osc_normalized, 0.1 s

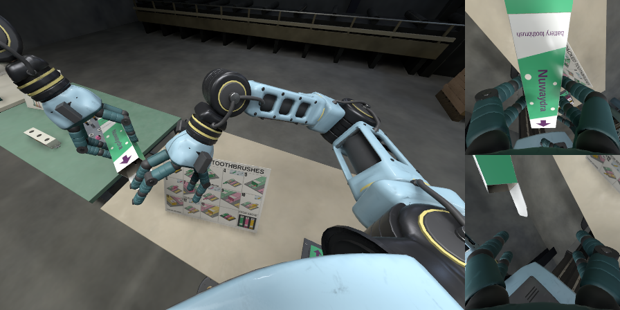R 307 45 1275, -23 65 -73, 6 -74 -67, 101, tips 19 -59 131, 19 59 131, -19 59 131, -19 -58 131. L 467 139 1297, -8 -29 -95, 27 -93 26, 46, tips 19 30 130, 19 -32 131, -19 -31 131, -19 31 131. Base. Head -20 50. Camera 126 -26 1566, 60 -22 -77, -34 -94 0

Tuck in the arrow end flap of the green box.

[0.000, 0.000, 0.000, 0.000, 0.000, 0.000, -0.81, 0.000, 0.000, 0.000, 0.000, 0.000, 0.000, 0.000, 0.000, 0.000, 0.000, 0.000, 0.000, 0.000, 0.000, 0.000, 0.000, 0.000, 0.000, 0.44, 0.000, 0.000, 0.000, 0.000, 0.000, 0.000, 0.000, 0.000, 0.000, 0.000, 0.000, 0.000, 0.000, 0.000, 0.000, 0.000, 0.000]
